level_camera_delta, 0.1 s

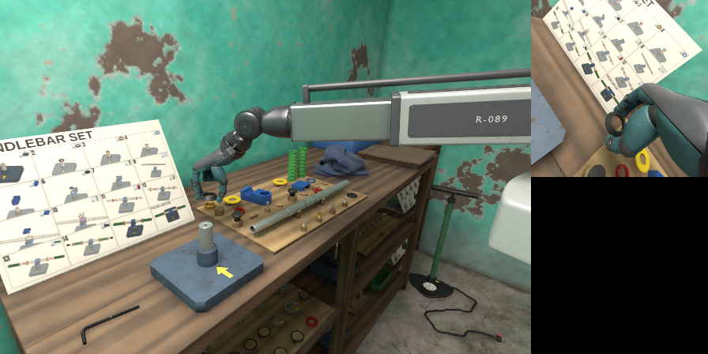R -143 338 744, -3 100 1, -93 -3 36, 42, tips 15 16 122, 24 74 123, 6 74 123, -9 31 76, -18 31 68. Base. Camera 433, 1 36 93, 100 -2 0

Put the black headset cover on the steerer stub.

R507481451499493499498t500502500i500499500m500500500r500500499l501501501
